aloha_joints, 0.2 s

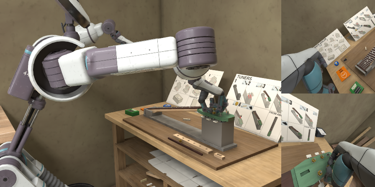R joints 131 45 -111 117 56 -94 118, 717 -209 169, 5 -6 -100, 72 -69 7, 0, tips 25 44 133, 27 73 136, 9 55 80. L joints 115 97 -67 121 85 -73 26, 563 518 351, 0 0 -100, -100 0 0, 42, tips 22 -16 147, 21 -101 148, 9 -55 93. Torso joints 425. Base. Camera -18 -1274 566, 33 92 -23, 94 -35 -4
[2.004, 1.694, -1.168, 2.115, 1.482, -1.268, 0.454, 0.35, 0.022, -0.016, 0.147, 0.021, -0.101, 0.148, 0.009, -0.055, 0.093, 2.291, 0.777, -1.943, 2.049, 0.977, -1.649, 2.060, 0.00, 0.025, 0.044, 0.133, 0.027, 0.073, 0.136, 0.009, 0.055, 0.080, 0.425, 0.000, 0.000, 0.000]

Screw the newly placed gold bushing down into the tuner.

[2.002, 1.693, -1.170, 2.114, 1.480, -1.266, 0.455, 0.35, 0.021, -0.016, 0.147, 0.021, -0.101, 0.148, 0.009, -0.055, 0.092, 2.320, 0.905, -1.980, 2.113, 0.864, -1.335, 1.683, 0.02, 0.025, 0.041, 0.133, 0.027, 0.075, 0.136, 0.009, 0.056, 0.080, 0.426, 0.000, 0.000, 0.000]
